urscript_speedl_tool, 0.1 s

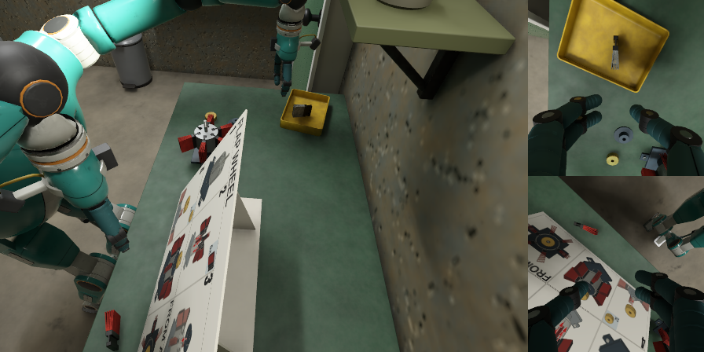R -207 400 232, 0 100 0, -67 0 74, 58, tips 0 -43 146, 12 31 147, -12 31 147. L 82 475 728, 1 100 0, 10 -1 -99, 34, tips 0 26 146, 12 -25 147, -12 -25 147. Base. Camera 591, 5 77 64, 100 -6 0

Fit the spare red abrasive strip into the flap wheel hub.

speedl(in_tool([0.047, -0.035, 0.023, 0.00, 0.00, -0.69]), a=5) # right
rq_move(173) # right
set_thumb([0.000, 0.042, 0.000]) # right
set_index([0.000, 0.000, 0.000]) # right
set_middle([0.000, 0.000, 0.000]) # right
speedl(in_tool([0.000, 0.000, 0.000, 0.00, 0.00, 0.00]), a=5) # left
rq_move(186) # left
set_thumb([0.000, 0.000, 0.000]) # left
set_index([0.000, 0.000, 0.000]) # left
set_middle([0.000, 0.000, 0.000]) # left
set_base([0.000, 0.000, 0.00])
